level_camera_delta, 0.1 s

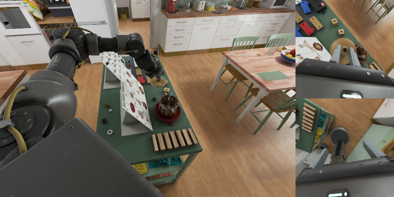R 338 241 -1, 0 100 0, 78 0 -62, 110. L 65 466 626, 39 80 45, 75 1 -66, 25. Base. Head 38 46. Camera 736, 0 72 69, 100 0 0

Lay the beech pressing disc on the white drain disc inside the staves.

R501500501 L509508488499502500475 B500500500
